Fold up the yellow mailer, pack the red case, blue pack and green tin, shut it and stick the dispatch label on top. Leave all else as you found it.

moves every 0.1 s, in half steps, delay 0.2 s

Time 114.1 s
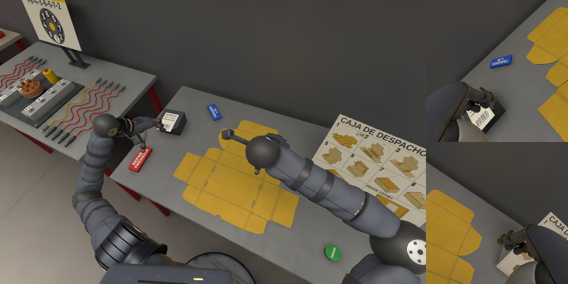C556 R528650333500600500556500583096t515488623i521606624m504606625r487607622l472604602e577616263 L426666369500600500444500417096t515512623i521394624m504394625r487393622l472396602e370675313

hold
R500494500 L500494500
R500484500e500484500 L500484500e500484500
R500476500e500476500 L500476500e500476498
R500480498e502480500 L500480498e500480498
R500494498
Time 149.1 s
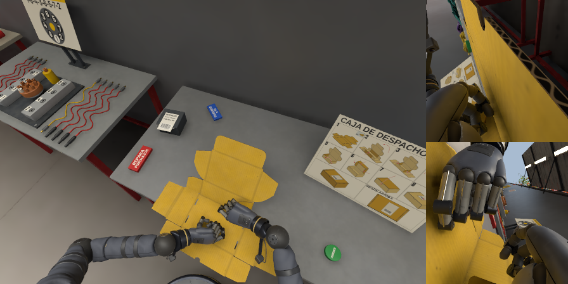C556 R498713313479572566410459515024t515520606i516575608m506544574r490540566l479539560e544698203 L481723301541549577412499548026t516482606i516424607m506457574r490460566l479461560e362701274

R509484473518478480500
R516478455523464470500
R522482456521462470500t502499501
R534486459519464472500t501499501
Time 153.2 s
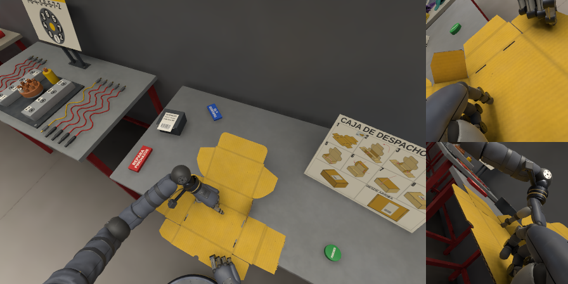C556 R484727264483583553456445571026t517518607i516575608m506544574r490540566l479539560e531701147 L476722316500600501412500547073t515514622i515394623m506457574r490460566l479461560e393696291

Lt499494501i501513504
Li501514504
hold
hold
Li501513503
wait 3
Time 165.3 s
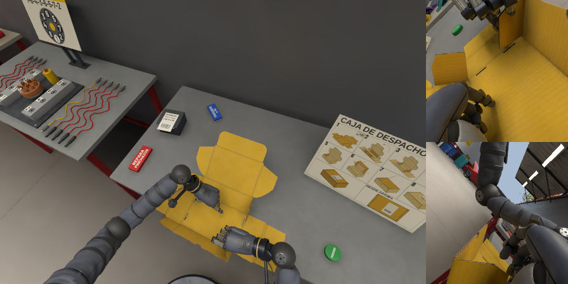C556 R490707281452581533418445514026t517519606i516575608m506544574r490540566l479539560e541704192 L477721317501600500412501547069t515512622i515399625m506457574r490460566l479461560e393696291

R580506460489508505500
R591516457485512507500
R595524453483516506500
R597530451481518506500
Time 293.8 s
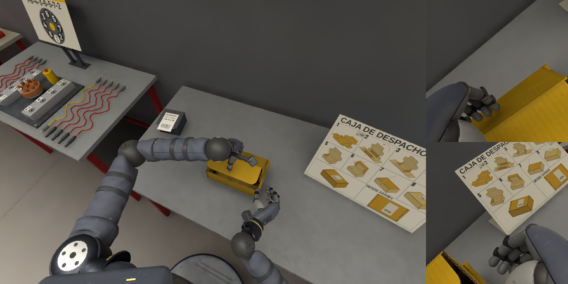C556 R529691320496539592600500505019t515530624i521565625m504563625r487570622l472563609e550707218 L504680348496600492455491411071t515496624i521411625m504410625r487410621l474412610e417649343

R552462507457492490500t500504500i500495500m500496500r500496500l500495500 L495510508508500497500t500493500i500502500m500501500l499500498
R539472514463482484500m500495500r500495500 L496512504517500492500t500493500m500499500
R526484519474468479500t500504500i500496500 L496514500525500488500t499492500i500504500m500502500r500502500l499501498
R516494520486454477500t500505499i500497499 L497516494530500485500t499493500i500504500m500503500r500503500l499501499
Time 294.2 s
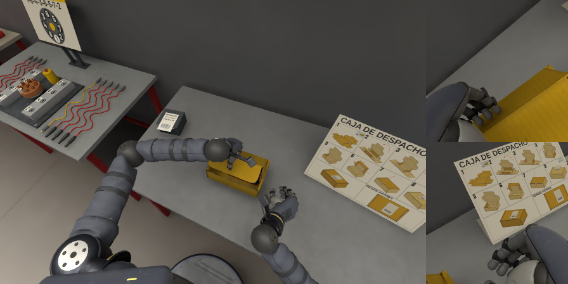C556 R541684317492563577599498512013t515533624i521561626m504561625r487562622l472564609e561698223 L504681349497600495455494411062t516493624i521416625m504415625r487418621l473418611e416649343

R510502521492444475500t499500500i500499500e553450449 L495520491530500485500t499494500i500505500m500504500r500504500l500503500
R506504521494440475500t499500500e551444447 L495522491530500485500t499494500i500505500m500504500r500504500l500503500
R504504522496440476500e547444454 L495522491532500485500i500505500r500504500l500503500
R502504522496440476500 L493524491530500485500t499494500i500505500m500503500l500503500
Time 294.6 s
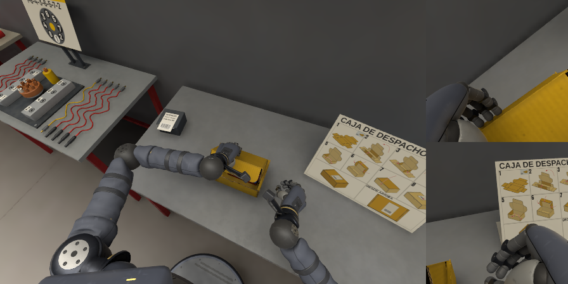C556 R545683320482575563589485544004t515538624i521556625m504557625r487558622l472560609e572689220 L504684349507599515456516412054t516487625i521419625m504418625r487421621l472420609e412653342

R502506522494438475500 L493524489525500486500t499494499i500505499m500503499r500503500l500503500
R504506522494438475500 L495524489523500488500t499494499r500503500e492520495
R504506522496440478500 L495526489523500488500m500502500r500501500e495522493
R502506522496440478500 L493526489521500490500r500501500e495522493
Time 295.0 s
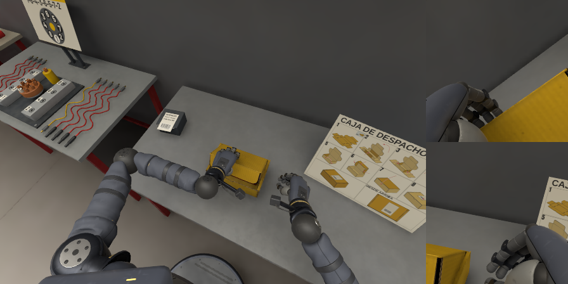C556 R545684325471583546551473581005t515537624i521557626m504557625r487558622l472560609e581677213 L503688347518591537459541419047t516484624i521422625m504422625r487424621l473424609e409658341

R502504522496440476500 L493524489519500492500
R502504524496440476500 L495524491515500493500t499494500i500505500m500503500l500502500
R500506524494440475500 L495522493511500493500
R500506522494440475500 L495520493509500495500
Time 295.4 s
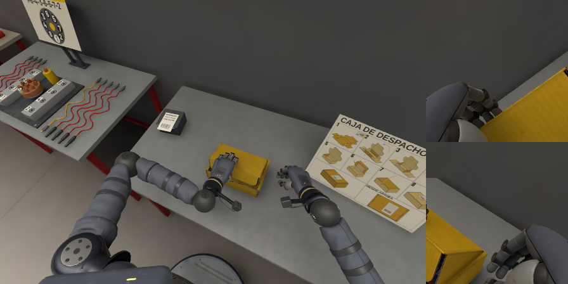C556 R546685329469590530506471595005t515537624i521557626m504557625r487558622l472560609e585667216 L502693346524583550462555426045t516483624i521423625m504422625r487425622l473425609e408662340

R498504522496440476500 L497516494506500497500
R498504522496438476500 L498512496504500498500
R498504522495438473500 L498506498
R498504522495440473500 Lr500502500
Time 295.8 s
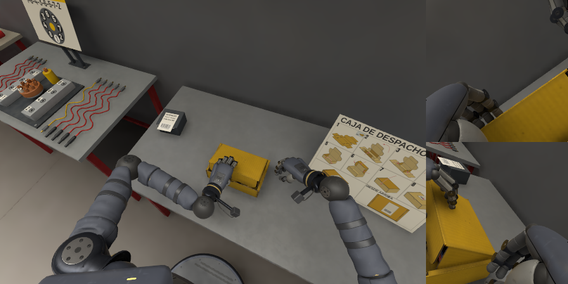C556 R546686333476596514460477589005t515537624i521557626m504557625r487558622l472560609e585663228 L502696344527579555464561429045t516483625i521423625m504423625r487425622l473426609e408666338

R498506520495440473500
R498506520497440474500
R498504518496446478500
R499502510497468486500
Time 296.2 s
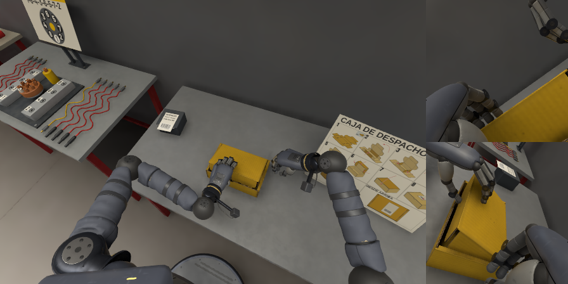C556 R546688337492600502422492562005t515537624i521557626m504557625r487558622l472560609e579660245 L502696344527579555464561430045t515483625i521423625m504423625r487425622l473426609e408666338

hold
hold
hold
Lt500494499
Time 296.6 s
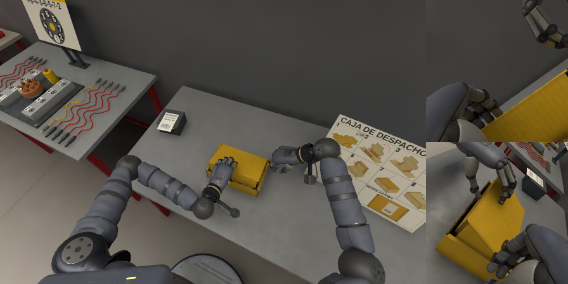C556 R547688339500600500411500545005t515537624i521557626m504557625r487558622l472560609e575657255 L501696344527579555464561430045t515483625i521423625m504423625r487425622l473426609e408666338

hold
R500500502
hold
R500500502
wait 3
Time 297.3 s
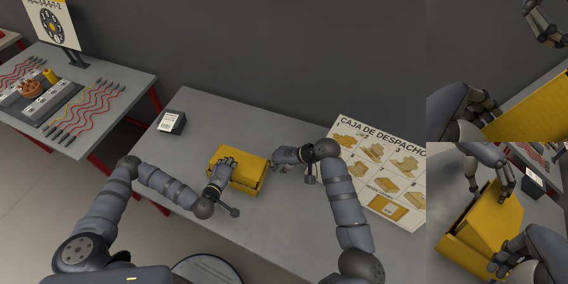C556 R547688339500600500411500545005t515537624i521557626m504557625r487558622l472560609e575657255 L501696344527579555464561429045t515483624i521423625m504423625r487425622l473426609e408666338

L498500500494500503500t500497500i500502500m500501500r500501500
L496500496487500507500t500501500i500499500m500499500r500499500
L494498495483500508500t500502500i500498500m500498500r500498500l500498500
L495498493483500508500t500502500i500498500m500498500r500497500l500496500
L495498493483500508500t500504500i500497500m500497500r500497500l500495500e502486504
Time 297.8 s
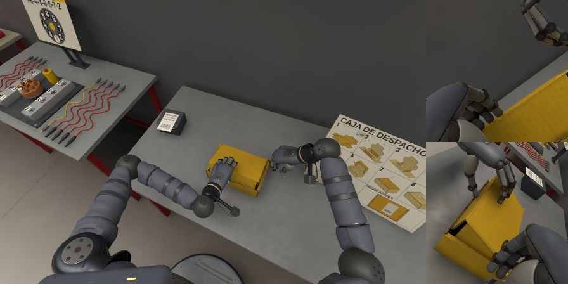C556 R547688339500600500411500545005t515537624i521557626m504557625r487558622l472560609e575657255 L501696344525582551463557427048t516484625i521422626m504421626r487424622l473426609e408666338

L495500493481500508500t500503500i500499500m500499500
L495502491477500512500t500510500i500492500m500492500r500490500l500486499
L493506489472500515500i499491500m500491499r501488500
L493510487470500515500i499492499m500492499
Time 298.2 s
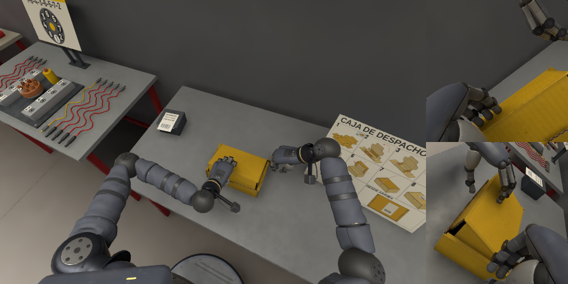C556 R547688339500600500411500545005t515537624i521557626m504557625r487558622l472560609e575657255 L500696342519591538459542419057t515488625i522416626m504416626r487420622l473421609e407663339

L493520487473498511500i499496499m500495499r500497499
L493528487483498506500m500499500
L493534487494500503500r500501500e496510498
L493536489i500502501m500504501
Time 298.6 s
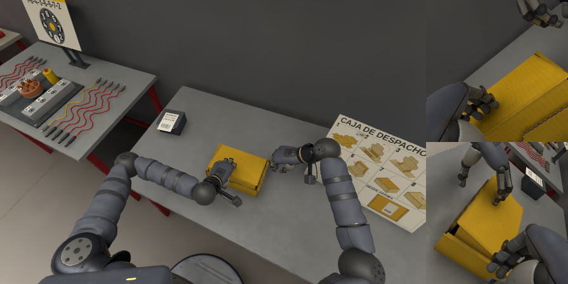C556 R547688339500600500411500545005t515537624i521557626m504557625r487558622l472560609e575657255 L498699338510597520456522413076t515496625i521406625m504404624r488409622l473409608e408663340

L495534493i500503501m500506501
L498522496i500503501m500507501
Li500503500m501507500
Li501503500m501509500
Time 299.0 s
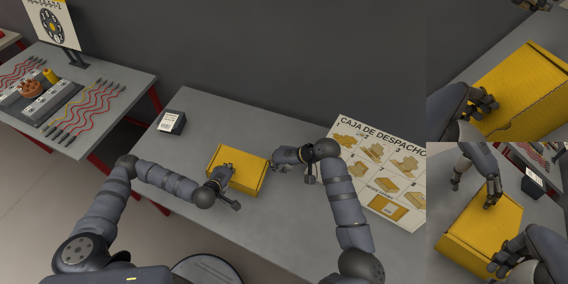C556 R547688339500600500411500545005t515537624i521557626m504557625r487558622l472560609e575657255 L497705337510598519456522413076t515496625i521407625m504404625r488409622l473409608e407665339

L498510500i501504500m501510500
L496506500498502504500t500497500i500505500m500507501r500504500l500507501
L489484507499508512500t500489500i500512500m500514501r500512500l500515501
L478460518504516522500i500513500m500513501r500512500l500514501
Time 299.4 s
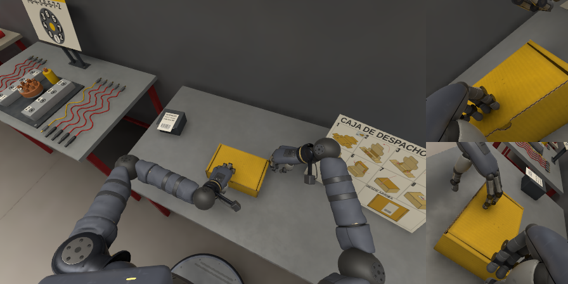C556 R547688339500600500411500545005t515537624i521557626m504557625r487558622l472560609e575657255 L497705337510597520456523413075t515496625i521408625m504405625r488410622l473409608e407666339

L463450532511528535500t499490500i500512500m500512500r500512500l500505500
L450458541516540546500t499491500m500512500r500505500l500504500e462424516
L441468550517548554500t500493500i500505500m500505500r500505500
L434472554520550560500t500497500i500504500m500505500
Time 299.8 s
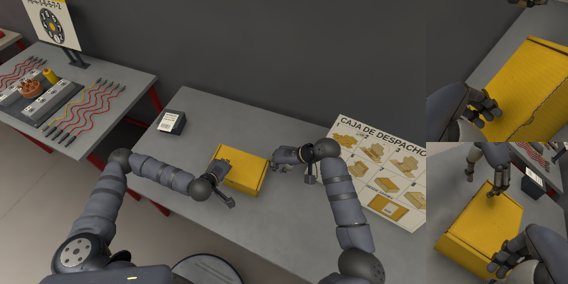C556 R547688339500600500411500545005t515537624i521557626m504557625r487558622l472560609e575657255 L492699340497597524443518420050t515485625i521422625m504419626r488423622l473423609e404658341

L432474556522552562500i500501500m500501500
L432476556520552562500t501492498i500504499m500504499
L430478555520552562500t500496499i500502500m500501499
Re500500498 L426480553520552562500t501490498i500505499m500503499e449452487
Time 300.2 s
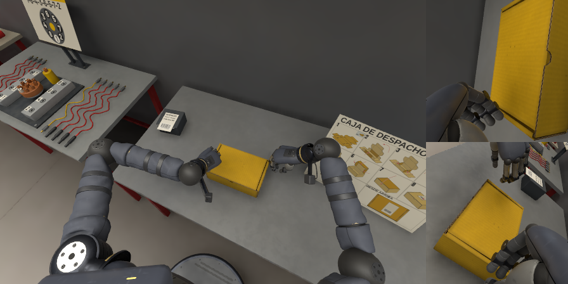C556 R547688339500600500411500545005t515537624i521557626m504557625r487558622l472560609e575657255 L477692353469585544415496448038t515480625i521427625m504426626r488427622l473426609e394643342

L424484555520554562500t500503501i500499501m500500501e441458484
L424490557516556560500m500500501e434466477
L420500558512558559500t499506501
L416506560508560559500
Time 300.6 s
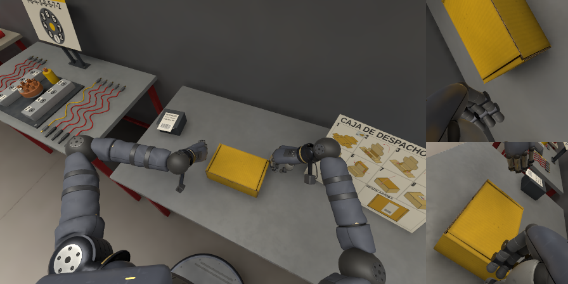C556 R547688339500600500411500545005t515537624i521557626m504557625r487558622l472560609e575656255 L459686367459555573412455484030t516474624i521430625m504428625r488427622l473426609e382634340

L415506564504560557500
L413512564502560559500
L411514564502562559500
L413514566502562557500
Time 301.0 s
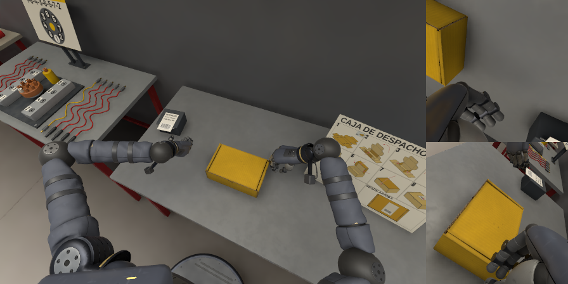C556 R547688339500600500411500545005t515537624i521557626m504557625r487558622l472560609e575657255 L442687381475536590439422514035t515478624i521428626m504428626r488427622l473426609e367630333

L417514564505558555500
L424518561507554551500e470500475
L441530550510542541500e481500484
L460542540515530528500
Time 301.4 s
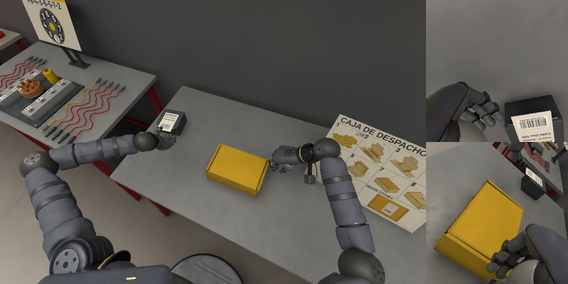C556 R547688339500600500411500545005t515537624i521557626m504557625r487558622l472560609e575657255 L424690395504529596485405529035t515478624i521428626m504428626r488427622l473426609e356631325

L481556528521516512500
L494562518522506500500
L501542506515502495500
L502516500
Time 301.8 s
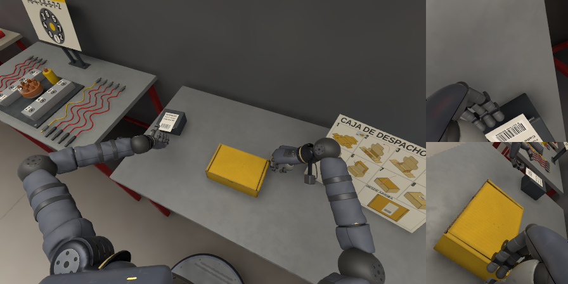C556 R547688339500600500411500545005t515537624i521557626m504557625r487558622l472560609e575657255 L417700404517519597506402518035t515478624i521428626m504428626r488428622l473426609e353633323

hold
hold
hold
hold
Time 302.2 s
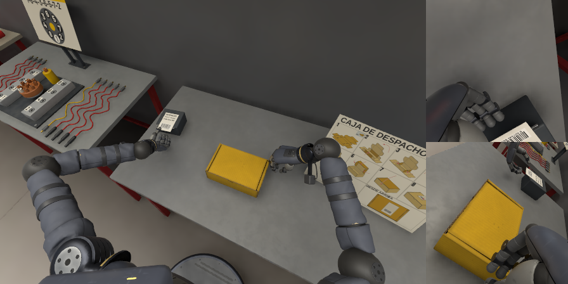C556 R547688339500600500411500545005t515537624i521557626m504557625r487558622l472560609e575657255 L417703404518514597504401513035t515478624i521428626m504428626r488428622l473426609e354635324

L502498500
hold
hold
L500498500
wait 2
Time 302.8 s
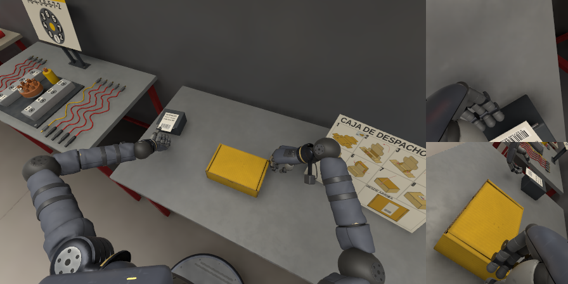C556 R547688339500600500411500545005t515537624i521557626m504557625r487558622l472560609e575657255 L418703404518514597504401514035t515478624i521428626m504428626r488428622l473426609e354635324

L505508511508500499500t500495500i500507500m500506500r500505500l500504500
L512516521513500495500
L513516527513500495500t500495500i500506500m500506500r500506500l500504500
L511512527510500497500t500496500m500504500r500504500l500505500
L507506515506500499500t500497499i500503499m500501499
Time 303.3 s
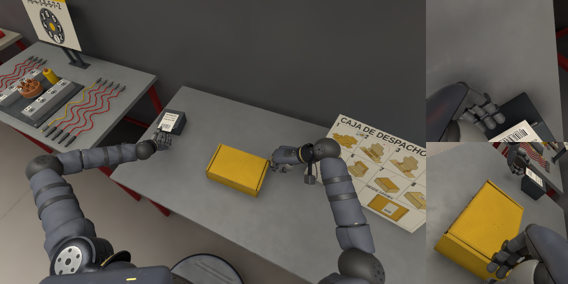C556 R547688339500600500411500545005t515537624i521557626m504557625r487558622l472560609e575657255 L419704407518509598503400509027t515475624i521433626m504433626r488431622l473429609e356637325

Lt501491498i500506498m500503499
Lt500499500i500500499m499500500
Lt500500501i500502501m500503501r500505500l499504500
Lt499500501m500504500l499505500
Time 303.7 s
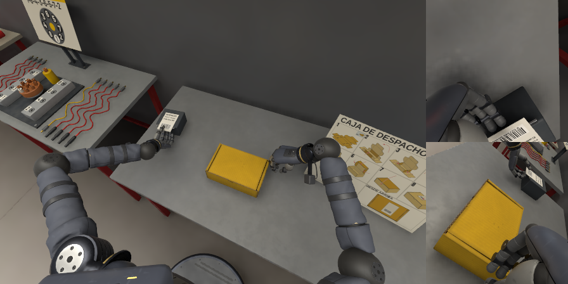C556 R547688339500600500411500545005t515537624i521557626m504557625r487558622l472560609e575657255 L420706410518504598501400504017t515469623i521438625m504436625r488435622l473434609e359638327

Lt500497501i500504501m500505500r500506500l500505500
Lt500496500i500506500m500506500r500506500l500506500
Lt500495500i500507499m500505500r500506500l500506500
Lt500495500i500507500m500506500r500506500l500506500
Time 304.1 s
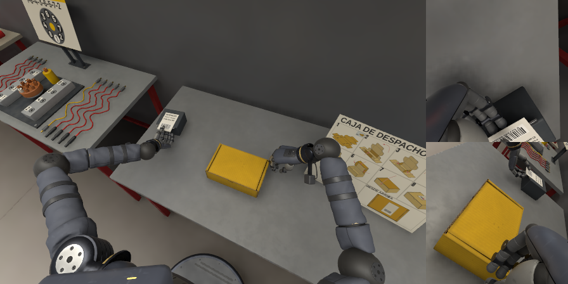C556 R547688339500600500411500545005t515537624i521557626m504557625r487558622l472560609e575657255 L420706410518504598501400504013t515468624i521440626m504440625r488439622l472438609e359638327

Lt500495500i500505500m500506500r500505500l500505500
Lt500495500
L500498500i500503499m500501500r500502499l500502500
L500488496t501491497i499507498m500502499r500504500l500504500
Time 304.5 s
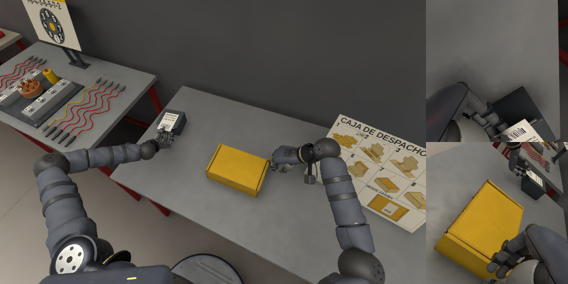C556 R547688339500600500411500545005t515537624i521557626m504557625r487558622l472560609e575657255 L420706410518504598501400504000t515462625i521447626m504447626r488448622l472446610e359638327

L499478492t501484493i499511496m500504497
L495470485498500500500t502479491i498514494m501507496r500503500
L494464481496500502500t502480491
L494458481494500501500t503479491i499514494m501507496
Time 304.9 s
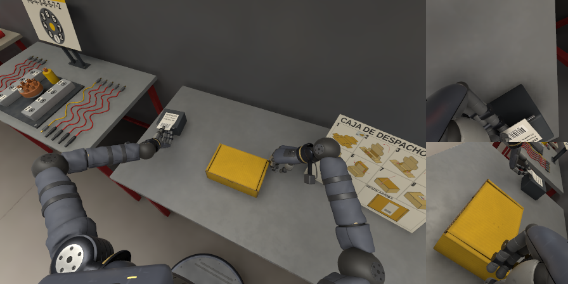C556 R547688339500600500411500545005t515537624i521557626m504557625r487558622l472560609e575657255 L420704410518504598501400504000t515460625i521449626m504448626r488451622l472449610e357637326

L494460481494500501500
L495476487t503480492
L498492496
hold
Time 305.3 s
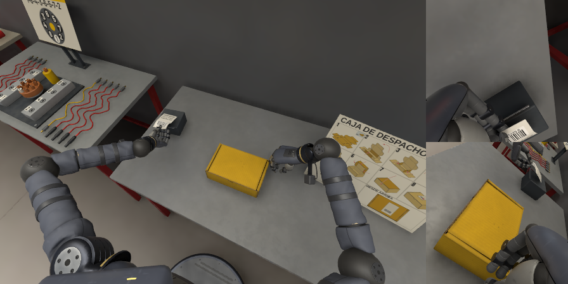C556 R547688339500600500411500545005t515537624i521557626m504557625r487558622l472560609e575657255 L419695406518508598502400508000t516459624i522449626m505448625r488453622l472451609e353635323

hold
L541492472498504502500
L582484442496508504500e531482527
L602482428494508503500
